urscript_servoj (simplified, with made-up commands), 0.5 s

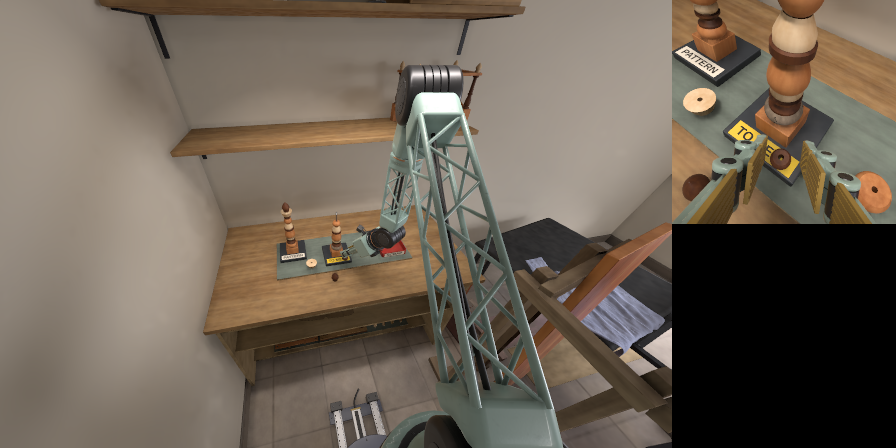R joints 14 58 120 -44 -38 3, 839 -48 103, 56 30 -77, 47 -88 0, 44. Torso joints 334. Base. Camera 63 191 934, 76 -17 -63, -22 -98 0
servoj([0.2390, 1.0077, 2.0954, -0.7644, -0.6668, 0.0459])
rq_move(191)
set_torso([0.334])
set_base([0.000, 0.000, 0.0000])

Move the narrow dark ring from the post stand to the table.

servoj([0.2240, 1.0554, 2.0594, -0.7356, -0.6755, 0.0306])
set_base([0.000, 0.000, 0.0001])
